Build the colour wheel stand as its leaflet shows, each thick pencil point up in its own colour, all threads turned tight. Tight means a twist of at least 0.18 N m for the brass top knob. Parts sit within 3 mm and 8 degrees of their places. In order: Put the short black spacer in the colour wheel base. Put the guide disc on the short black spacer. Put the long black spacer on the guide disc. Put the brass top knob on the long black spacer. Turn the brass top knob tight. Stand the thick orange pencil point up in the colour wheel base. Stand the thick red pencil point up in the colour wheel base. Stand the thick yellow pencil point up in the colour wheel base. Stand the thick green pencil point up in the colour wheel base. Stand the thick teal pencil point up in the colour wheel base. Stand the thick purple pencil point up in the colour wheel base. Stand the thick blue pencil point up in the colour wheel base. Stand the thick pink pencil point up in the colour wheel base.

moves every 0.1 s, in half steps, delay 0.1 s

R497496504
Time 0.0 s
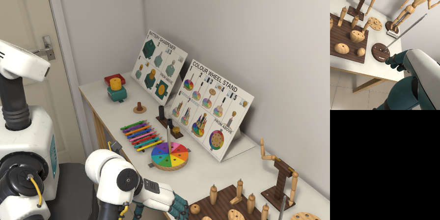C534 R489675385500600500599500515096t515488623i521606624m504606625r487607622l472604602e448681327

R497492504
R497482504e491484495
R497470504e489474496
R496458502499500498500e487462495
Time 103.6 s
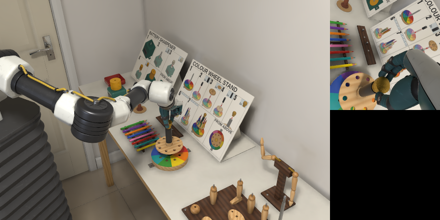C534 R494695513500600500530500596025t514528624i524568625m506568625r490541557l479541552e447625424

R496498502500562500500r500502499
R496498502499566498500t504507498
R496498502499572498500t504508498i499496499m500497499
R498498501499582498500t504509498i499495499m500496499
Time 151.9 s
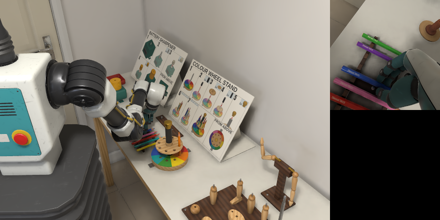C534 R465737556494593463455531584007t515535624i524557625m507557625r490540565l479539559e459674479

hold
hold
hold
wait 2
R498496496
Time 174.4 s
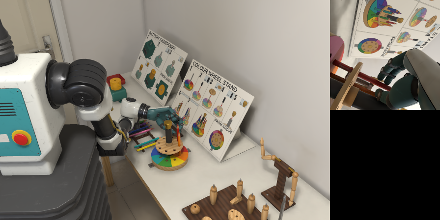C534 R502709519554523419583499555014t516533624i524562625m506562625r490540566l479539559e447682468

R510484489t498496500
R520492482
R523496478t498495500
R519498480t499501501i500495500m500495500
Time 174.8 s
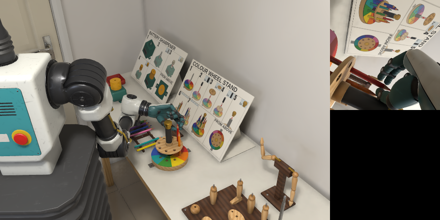C534 R503706518554522419583500555013t516535624i524562625m506562625r490540566l479539559e448682466

hold
Rt500502501i500495500m500495500
Rt500501500m500499500
R496498500t500501500i499498500m500499500r500500499l500500499
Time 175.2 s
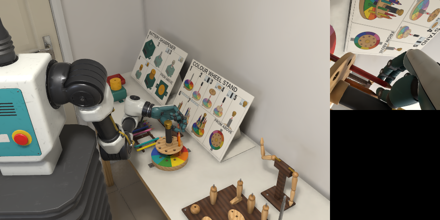C534 R506706515554522419583500555006t515536624i524558626m506557625r490540566l479539559e450683464

R493498503i500499500r501500500l500500501
R489498505
R487496506r500500501l501500501
R489496505
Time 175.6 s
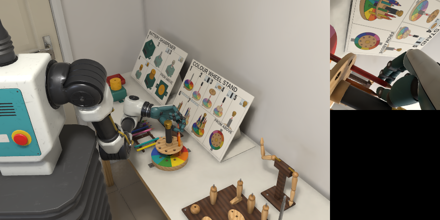C534 R505706516554522419583500555004t515537624i524556626m506556625r491540566l478539560e449683465

hold
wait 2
R497498499
R496498500
R494496501
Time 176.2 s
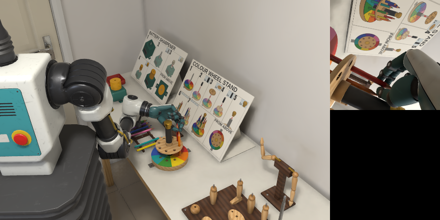C534 R504706517554522419583500555004t515537624i524556626m506556625r490540566l479539560e449682466

R494496501
R494496501
R492498502
R493496503
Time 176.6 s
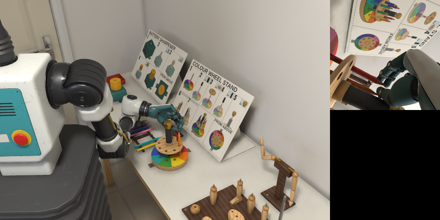C534 R503706517554522419583500555004t515537624i524556626m506556625r490540566l479539560e448682466

R493496503t500494500i500506500m500506500
Ri500507499
Ri500507499
Ri500503500
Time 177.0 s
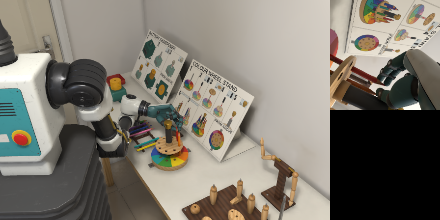C534 R502706518554522419583500555011t515535624i524560625m506561625r490540566l479539560e447682467

R495496498t500496501i500500501
R488486508t500495501
R481476520
R478468528t500495501
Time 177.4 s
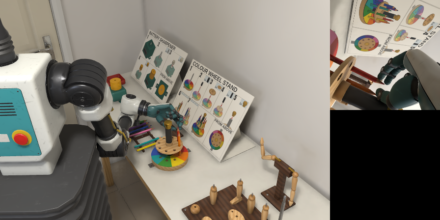C534 R502705519554522419583500555014t515533624i524563626m506562625r490540566l479539560e447682468

R480470527t500499500
R486480518t500501500
hold
R497496499
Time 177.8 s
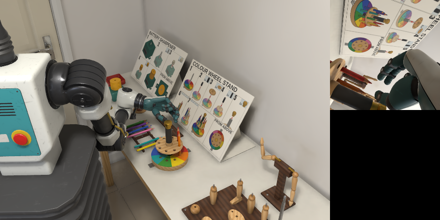C534 R498700524554522419583500555018t515530625i524563626m506562625r490540566l479539560e445679473

Rt500501500
hold
R495494503501498502500
R488492508502496508500
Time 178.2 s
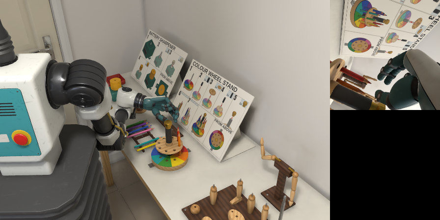C534 R498700524554522419583500555017t515531625i524563626m506562625r490540566l479539560e445679473

R482494513502492514500t500501500i500499500
R480498514502488523500
R479506512502484528500
R478510510504482531500
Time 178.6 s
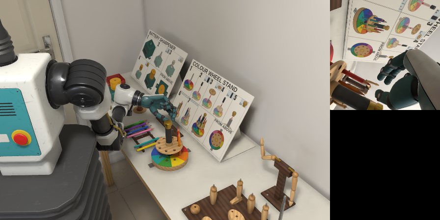C534 R495700527556528422580507560015t515532625i524562626m506562625r490540566l479539560e443679472

R479514508503480534500
R481514507503480534500
R481514507503480534500
R479516508503482534500
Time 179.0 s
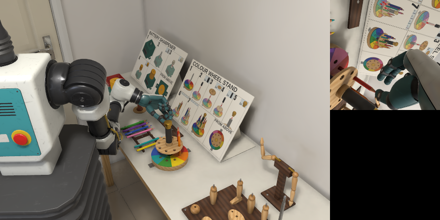C534 R492704530557543430568523570015t515532625i524562626m506562625r490540566l479539560e440681469

R480516510503482534500
R482516509503482534500
R484516508504482536500
R484516508504482536500
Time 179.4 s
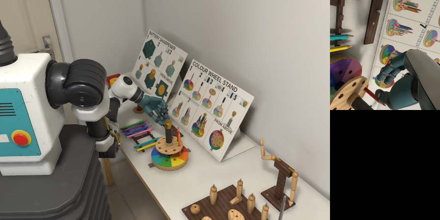C534 R488708532554558438551536578015t515532625i524562626m506562625r490540566l479539560e440682466

R484516508503482534500
R484516508503480534500
R482516509504480536500
R482516509504482536500
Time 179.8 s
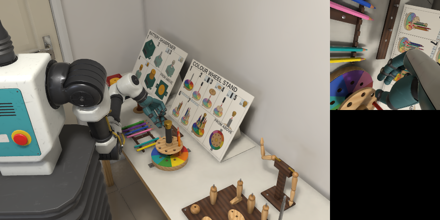C534 R485713534546571446530545584015t515532625i524562626m506562625r490540566l479539560e443683465

R484516508503482534500
R484516508503482534500
R484518508503482534500
R484518508504482536500
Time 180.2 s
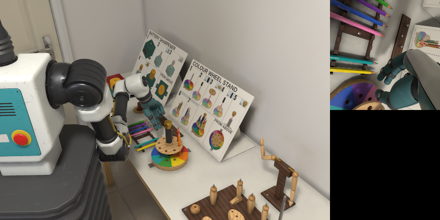C534 R481717536534582453507547588015t515532625i524562626m506562625r490540566l479539560e449683463

R485518510504482536500
R485516510504482536500
R485518510504480536500
R485518510506482535500
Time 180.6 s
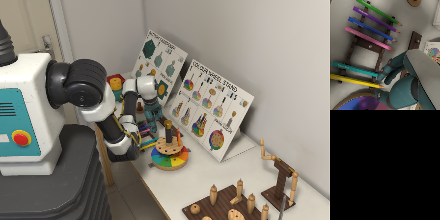C534 R477722539518589458484545588015t515532625i524562626m506562625r490540566l479539560e458683463

R486520509505482533500
R487522506504484531500
R489522505502486528500
R492524502501490521500
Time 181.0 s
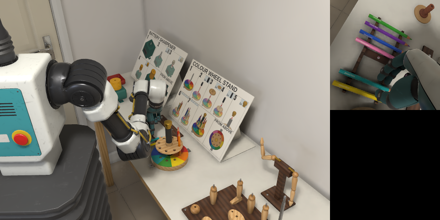C534 R474727541503592462463536585015t515532625i524562626m506562625r490540566l479539560e466681462

R496518500502494513500
hold
hold
hold
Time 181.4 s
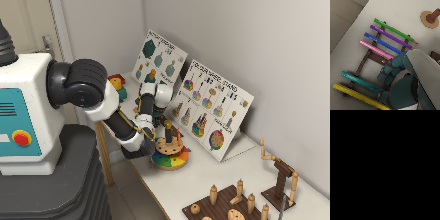C534 R473731541495593463455531584015t515532625i524562626m506562625r490540566l479539560e469680463

R500506496
R501516493500498500500
R500522491
R500520491
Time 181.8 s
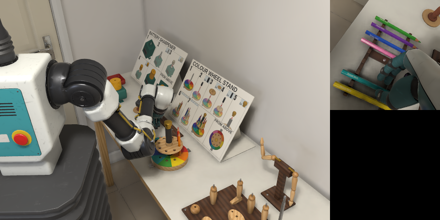C534 R473733540495593463454531583015t515532625i524562626m506562625r490540566l479539560e469680463

R501516493
R500510496
R499504498
R498500496
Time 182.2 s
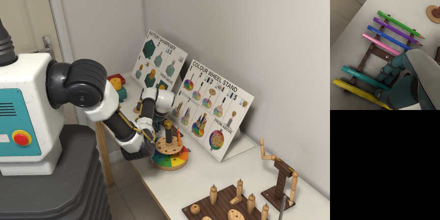C534 R474737539495593463454531583015t515532625i524562626m506562625r490540566l479539560e469680462

hold
Rt500506500i500494500m500496501
hold
Rt500506499i500493499m500496500
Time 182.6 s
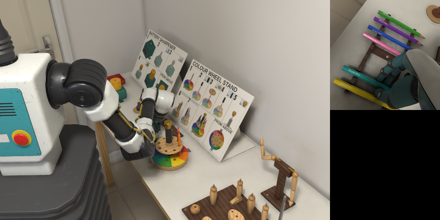C534 R474737539495593463454531583010t515535625i524559626m506560625r490540566l479539560e469680462

Rt500501499i499498499m500495500
Rt500504499i499497499m500499499l500500499
Rr500500498l500500498
hold
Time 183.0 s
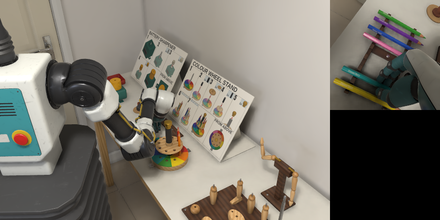C534 R474737539495593463454531583007t515535625i524556626m506557625r490540566l479539560e469680462

Rr500500498
Rl500500499
hold
hold
R498490501
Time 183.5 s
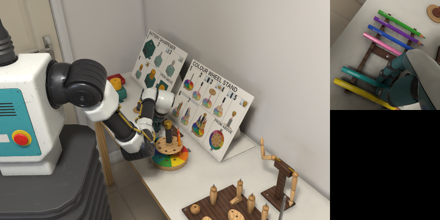C534 R474737539495593463454531583006t515536625i524557626m506558625r490540564l479539558e469680462

R498484501
R495480507
R489482514
R484488521
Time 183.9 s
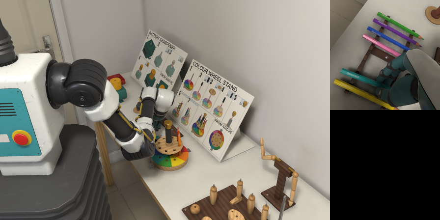C534 R474735540495593463454531583006t515536625i524557626m506558625r490540564l479539558e469680462

R482496522
R485506519
R490510511
R495512504
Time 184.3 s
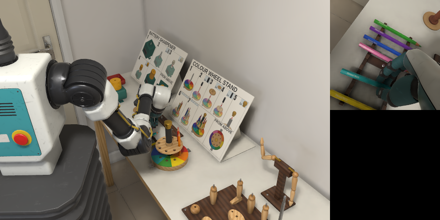C534 R471734544495593463454531583006t515536625i524557626m506558625r490540564l479539558e466679466

R498508501
R499504498
hold
hold
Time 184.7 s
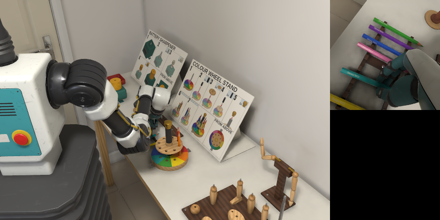C534 R471737545495593463454531583006t515536625i524557626m506558625r490540564l479539558e465679468

Rt501502500i500499500
Rt501500500i500499500m500499500
Rt500498500i500502500m500502500
Rt500496500i500504500m500505500
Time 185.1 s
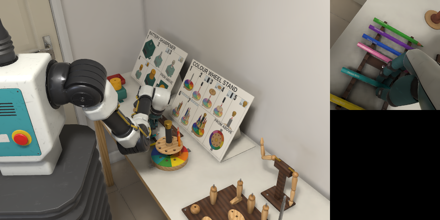C534 R470737545495593463454531583007t515535625i524557626m506558625r490540564l479539558e465679468

Rt500495499i500507499m500506500r500500501l500500501
R497494499i500505499m500504500
R498480496t500499500i500502500m500503501r500500502l500500501
R503464492
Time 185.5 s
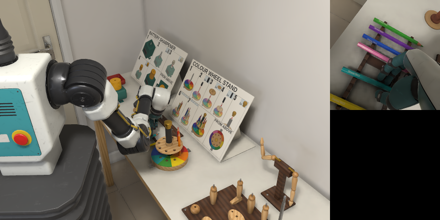C534 R470736545495593463454531583018t515531624i524563625m506563625r490540565l478539558e465679468

R514458473t500501500m500499500l501500501
R523466456
R525486450
R518502460
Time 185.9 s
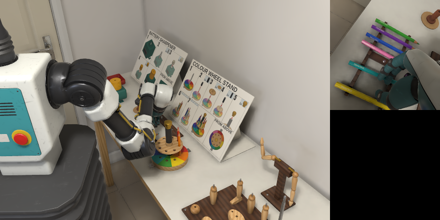C534 R474730539495593463454531583016t515531625i524563626m506563625r490540566l479539559e469680462

R509506478
hold
hold
hold
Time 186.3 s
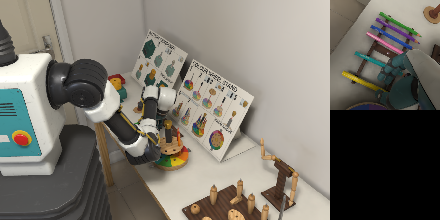C534 R476731535495593463454531583016t515531624i524563626m506563625r490540566l479539559e473680457

hold
R500506496
R502516495502498499500
R501520493
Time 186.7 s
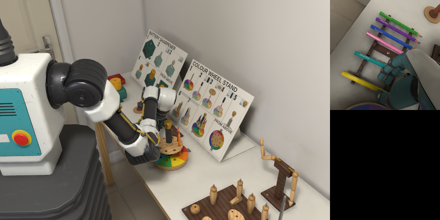C534 R476732535495593463454531583016t515531624i524563626m506563625r490540566l479539559e473680457

R502518495
R500514496
R500512496
hold
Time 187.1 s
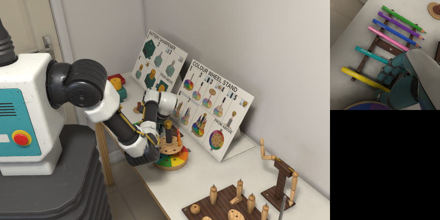C534 R477736534496593463454531583016t515531624i524563626m506563625r490540566l479539559e473681456

hold
Rt500505500i500494500m500496501
hold
Rt500505500i500493500m500496501
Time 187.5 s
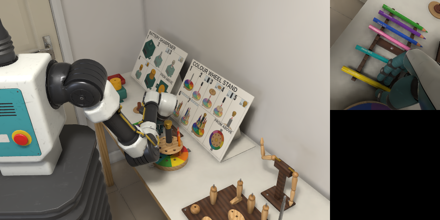C534 R477737534496593463454531583011t515534625i524560626m506560625r490540566l479539559e473681456

Rt500505500i499493500m500495500
Rt500500499i499498500m500495500
Rt500503499i499496498m500499499
Rt500504499r500500499l500500499
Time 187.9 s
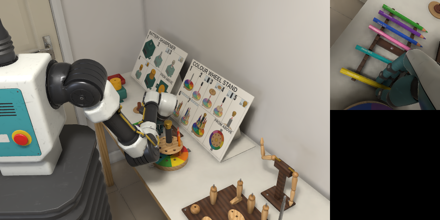C534 R477737534496593463454531583007t515534625i524555627m506556626r490540566l479539559e473681456

Rr500500498
Ri500498500l500500498
Rm500499500
hold
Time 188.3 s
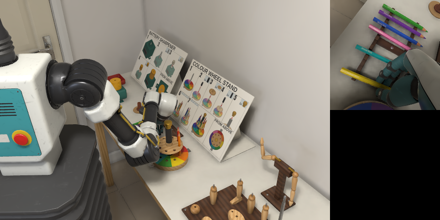C534 R477737534496593463454531583006t515535625i524555626m506557625r490540564l479539558e473681456

hold
R497484499
R498470496502500499500
R498458487508500494500
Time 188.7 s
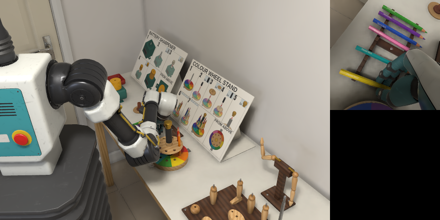C534 R477735534496593463454530583006t515535625i524555626m507557626r490540564l479539557e473681456

R496452478514500489500
R494446470523500482500
R492440464527500478500
R492440460530498474500
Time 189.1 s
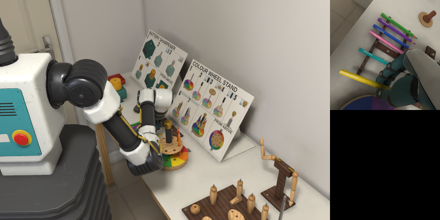C534 R477726530504597475456524586006t515535625i524555626m507557626r490540564l479539557e475682446

R492440460530498474500
R493444461530498474500t501504499r500501499
R493448463530496474500
R493452463530496474500
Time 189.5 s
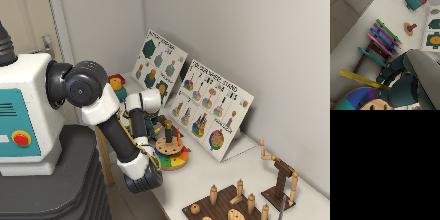C534 R476714523522598496459513590006t515535625i524555626m507557626r490541564l479539557e475683429

R495452462529494473500
R496454464527494474500
R497456466527494474500
R500460467527494474500
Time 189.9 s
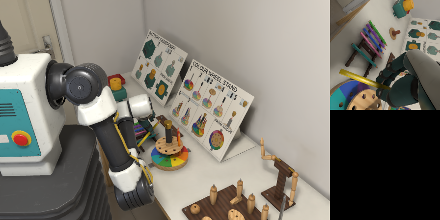C534 R476705516539591517456502590006t515535625i524555626m507557626r490541563l479539557e470682414

R502464468526492472500
R505466469528492471500
R506470471528492471500
R508476471526492472500
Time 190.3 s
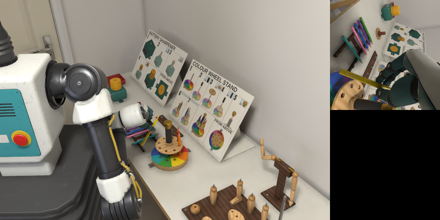C534 R478697510553577535451494587006t515535625i524555626m507557626r490541563l479539557e462679398

R510480475525490473500
R511486481520492477500
R509492487515494481500
R511494490514496482500
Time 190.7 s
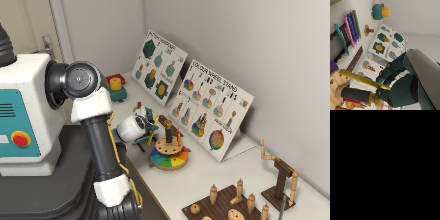C534 R481693505563560550445489583006t515535625i524555626m507557626r490541563l479539557e464670385

R507496492512494483500
R505498493510494484500
R505498493513494485500
R508498494515494484500
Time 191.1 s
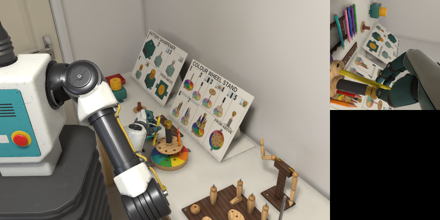C534 R483692503567548556441489580006t515535625i524555626m507557626r490541563l479539557e481659382

R510500493516492483500
R518504491519490480500
R526510490521488474500
R535518490522488472500
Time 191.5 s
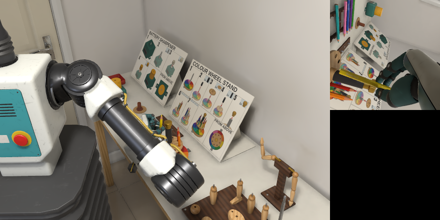C534 R487692501568532566434488574006t515535625i524555626m507557626r490541563l479539557e500646387

R537526489522488472500
R532528493518488473500
R527528496515490480500
R521526499510494484500
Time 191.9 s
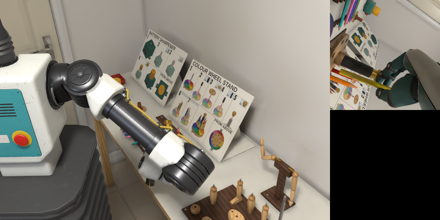C534 R494697499566509574426491567006t515535625i524555626m507557626r490541563l479539557e507642392

R513524500506496490500
R507514501
hold
hold
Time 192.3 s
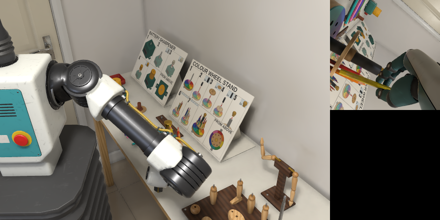C534 R497701499565502576424492565006t515535625i524555626m507557626r490541563l479539557e505646393

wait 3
R497498504
R496498506
hold
hold
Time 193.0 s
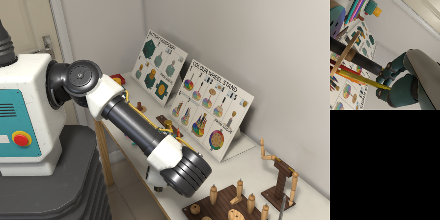C534 R497701499565502576424493565006t515535625i524555626m507557626r490541563l479539557e505646393

hold
R498502501506500508500
R498506501511502514500
R498506501509502514500
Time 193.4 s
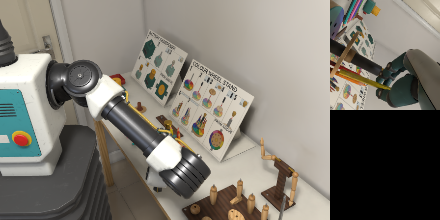C534 R497702499565502576425488565006t515535625i524555626m507557626r490541563l479539557e504646393

R499504503
R498502501
R497500499
R496498495
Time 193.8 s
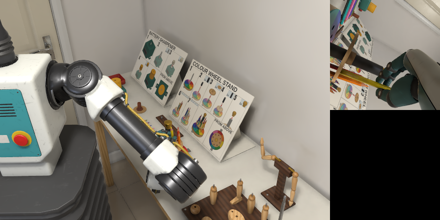C534 R497703499565503576426483565006t515535625i524555626m507557626r490541563l479539557e502649392

hold
R496500497
hold
R499502503498500501500
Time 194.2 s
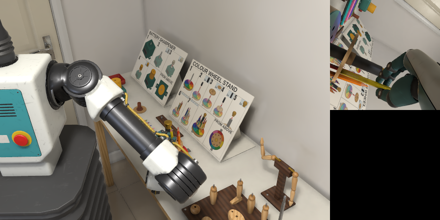C534 R496703498565503576426483565006t515535625i524555626m507557626r490541563l479539557e502649392

R499502507494500501500
R502500514488500503500
R504498518483500506500
R503500521479500508500
